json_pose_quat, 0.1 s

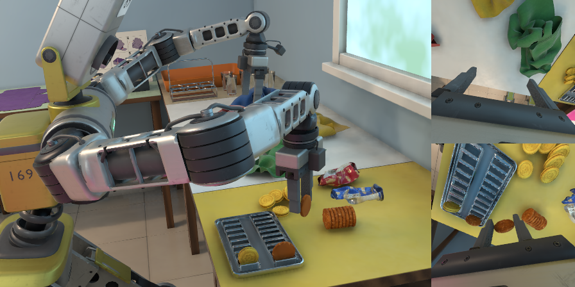R 463 -189 89, 1 0 -100, 71 70 0, 42. L 490 309 180, -14 0 -99, 4 -100 0, 110. Base. Camera 194 -941 514, 13 93 -35, 98 -17 -7
{"right": {"position": [0.463, -0.189, 0.089], "rotation": [0.004, 0.385, 0.923, 0.000], "gripper": 0.042}, "left": {"position": [0.490, 0.309, 0.180], "rotation": [0.001, 0.997, 0.019, -0.070], "gripper": 0.110}, "base": [0.000, 0.000, 0.000]}

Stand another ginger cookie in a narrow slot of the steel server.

{"right": {"position": [0.445, -0.200, 0.089], "rotation": [0.000, 0.521, 0.854, 0.001], "gripper": 0.039}, "left": {"position": [0.490, 0.309, 0.181]}}
